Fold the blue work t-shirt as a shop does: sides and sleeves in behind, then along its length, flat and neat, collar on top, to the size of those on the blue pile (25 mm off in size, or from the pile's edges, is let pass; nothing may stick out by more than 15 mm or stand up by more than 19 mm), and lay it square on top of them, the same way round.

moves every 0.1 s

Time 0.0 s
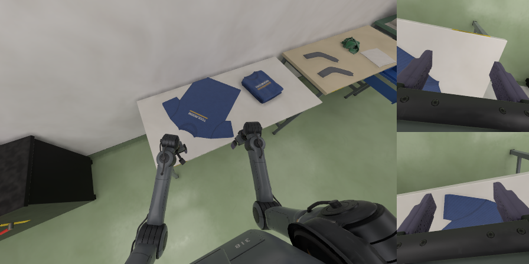C565 R565699322500600500408500460094e568652231 L468696303500600500408500460094e459646214 E476565

hold
E508498
E529494
E559487
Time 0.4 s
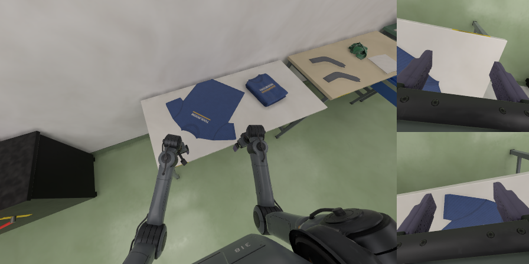C564 R571699317500600500406500466094e568652227 L473696305500600500406500466094e458646216 E480564

E591481
E618475
E638470
E649468
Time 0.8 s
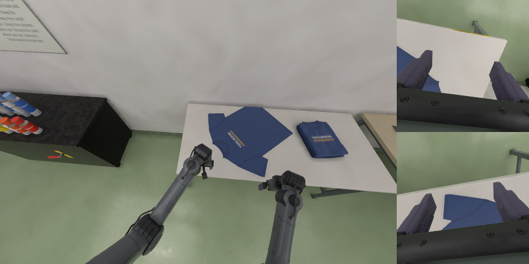C557 R603701269500600500401500517094e555654192 L511698307500600500401500517094e454648237 E510558

E649468
E639470
E619474
E590481
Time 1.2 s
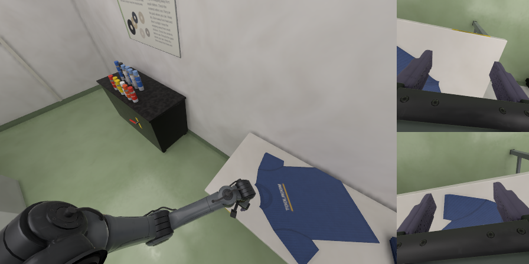C550 R605703204500600500428500569094e523656166 L551701286500600500428500569094e465650260 E544550

E556488
hold
hold
hold
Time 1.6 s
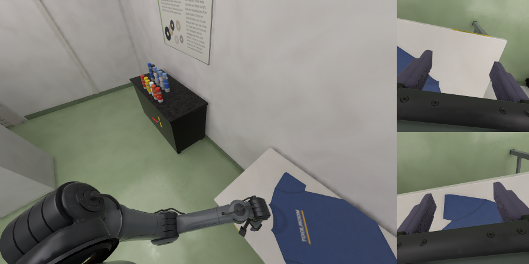C548 R601704189500600500438500579094e514657163 L558701278500600500438500578094e469651264 E552549

hold
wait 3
B499495505
B498484515
B496471528
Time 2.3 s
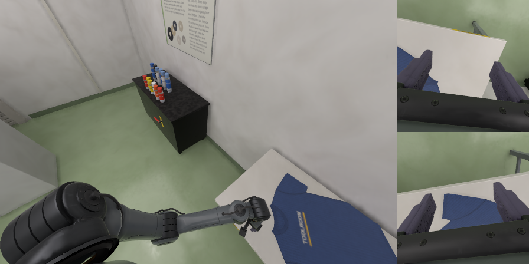C548 R600704189500600500438500579094e514657163 L558701278500600500438500579094e469651264 E552549

B495459539
B494449548
B494442554
B494439558
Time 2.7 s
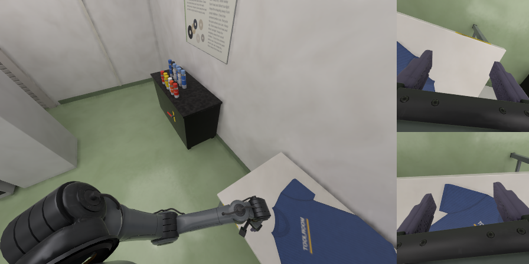C548 R600704188500600500438500579094e514657163 L558701278500600500438500579094e469651264 E552549

B494440558
B494443555
B495449549
B495458541
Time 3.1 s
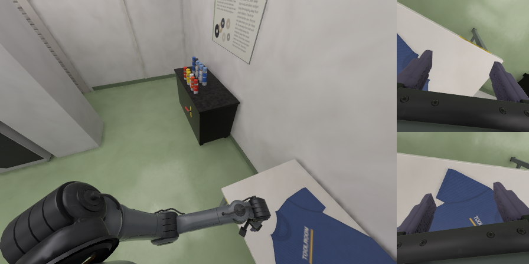C548 R601704188500600500438500579094e514657163 L559701278500600500438500579094e469651264 E552549

B494470530
B495485518
hold
hold
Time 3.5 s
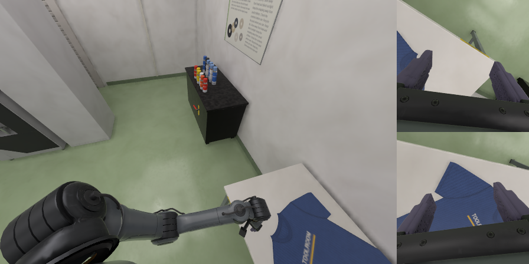C548 R600704188500600500438500579094e514657163 L559701278500600500438500579094e469651264 E552549

hold
hold
hold
hold
E497500
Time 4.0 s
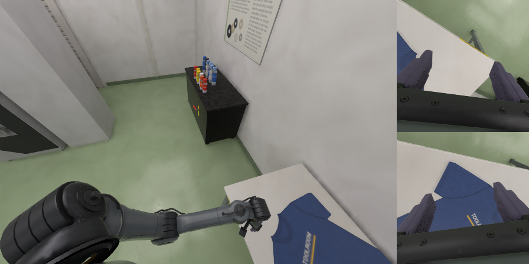C548 R601704189500600500438500579094e514657163 L559701278500600500438500579094e469651264 E552549

E483502
E459504
E429506
E400509
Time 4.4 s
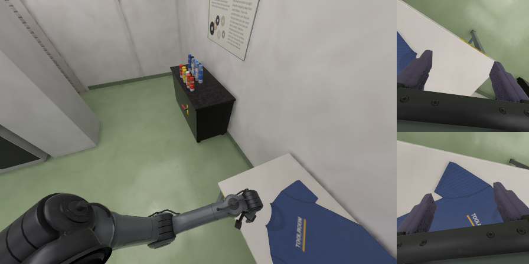C549 R606704204500600500427500569094e523657166 L551701286500600500427500569094e465651260 E543549

E375511
E355513
E342514
E337514
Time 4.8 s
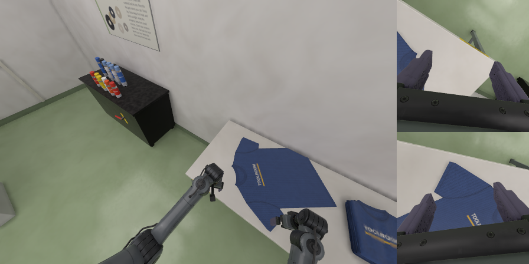C552 R602703269500600500401500516094e555656191 L511700306500600500401500516094e454650236 E509552

E340514
E350513
E367512
E391510
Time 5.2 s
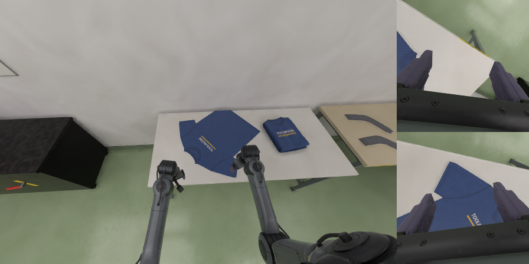C555 R556702325500600500413500451094e568655236 L461699297500600500413500451094e461649207 E470556

E421507
E453504
hold
hold
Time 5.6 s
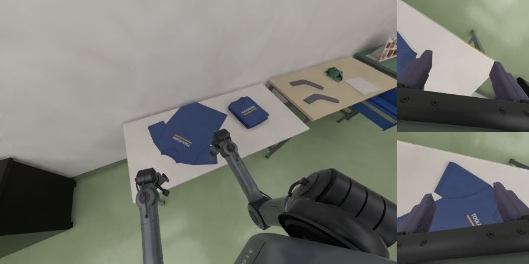C557 R529701337500600500429500429094e565654254 L445698285500600500429500429094e470648198 E455557

hold
hold
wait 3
L499499503501500501500
L498495510503501502500
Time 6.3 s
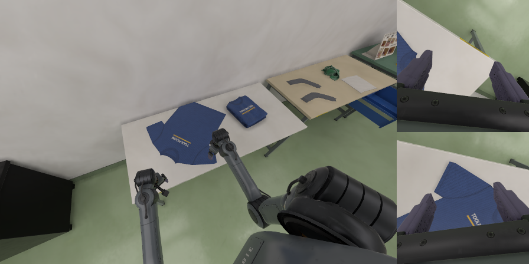C557 R528701338500600500430500428094e564654255 L445698285499600501430500428094e470648198 E454557

L497489520505502504500
L496482531508504507500
L495476542512505509500
L496469550515506510500
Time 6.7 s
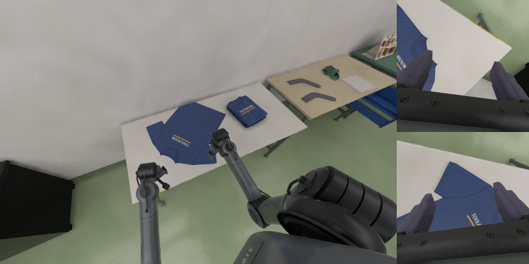C557 R528701338500600500430500428094e564654255 L443691298490599513426502432094e466645202 E454557

L500461557517508510500e482486520
L505454562520510511500e478483523
L511449565521511511500e477479524
L519446563522513510500e477476525
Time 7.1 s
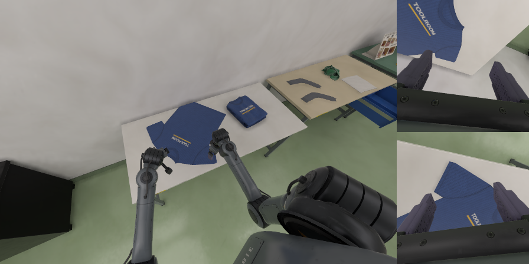C557 R528701338500600500430500428094e564654255 L445671325478588542417506445094e457638213 E454557

L526444560522516509500e476472525
L531447553520518507500e476469525
L537451546517520506500e477466524
L539457537514521505500e478463523
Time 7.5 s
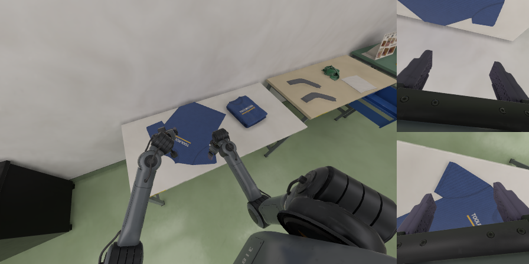C557 R528701338500600500430500428094e564654255 L458648348484569571405508470094e446624224 E454557

L538465527510521504500e479461521
L534475518506520503500e481459519
L528484510502519503500e483458517
L520490503498517503500e485458514
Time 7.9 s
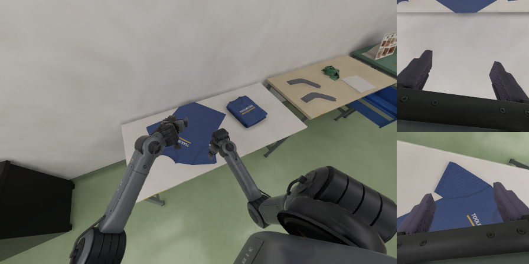C557 R528701338500600500430500428094e564654255 L473636357503561580400504500094e438606233 E454557

L511496497495514502500e488459512
L503499493493511502500e490460510
L496501490491508503500e492462508
L491501489490506503500e495467506
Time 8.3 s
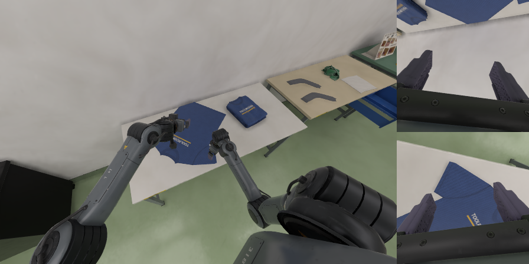C557 R528701338500600500430500428094e564654255 L475636355513568572401501517094e434589237 E454557

L488501490491504502500e496471504
L486500491492502502500e497476502
L487500491493500502500e498481501
L490499493495500501500e500484503
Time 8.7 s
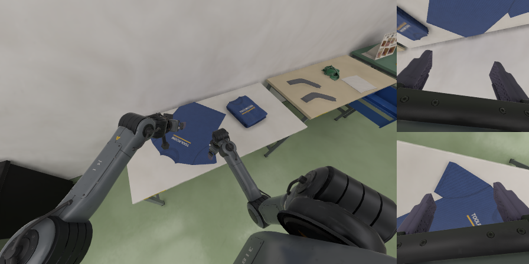C557 R528701338500600500430500428094e564654255 L470636350513577563402500520094e432578238 E454557

L493500496497500500500e499489501
L497499498498500500500e500496500
L500500499e501498501
Le501499501
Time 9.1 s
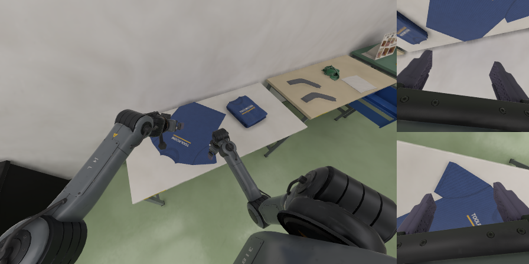C557 R528701338500600500430500428094e564654255 L468635349513579560402500520094e432575238 E454557

hold
hold
R501496506501501500500
R503491516502503501496
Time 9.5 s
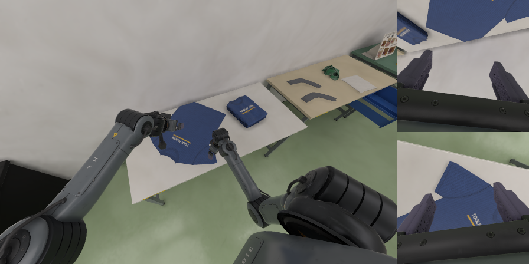C557 R528700338500600501430500429094e564654256 L468635349513579560402500520094e432575238 E454557

R505487524503504502500
R505485528504505502494
R506483531505506502500
R507481534505506502500
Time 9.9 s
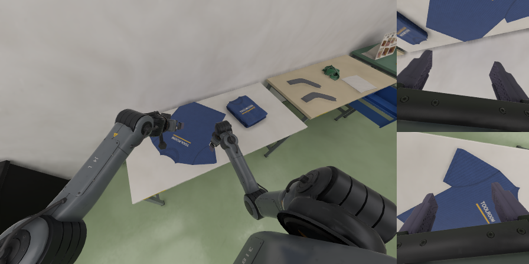C557 R531694350497600506424502434088e562654263 L468635349513579560402500520094e432575238 E454557

R507479537505506502497
R507478539505506502494
R508477541506507502500
R509476543507508503496
